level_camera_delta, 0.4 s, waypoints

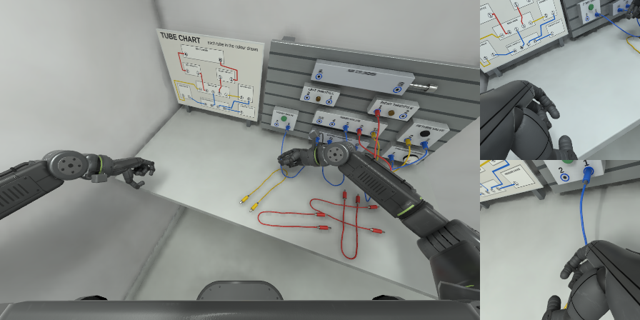R 134 510 398, -90 41 -13, 14 57 81, 14, tips 14 21 90, 14 59 92, 6 37 62, -8 34 56, -18 33 50. L -290 492 307, 34 93 -15, -40 0 -92, 14, tips 14 -21 90, 14 -59 91, 5 -37 62, -8 -34 56, -18 -33 51. Base. Head 0 52. Camera 613, 0 78 62, 100 0 0

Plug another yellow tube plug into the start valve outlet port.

R448513459544434477501t500499500i500500500m500500499r500500500l500500500 L500500500500500500501t500500500m500500500r500500500l500500500 B500500500 E500499
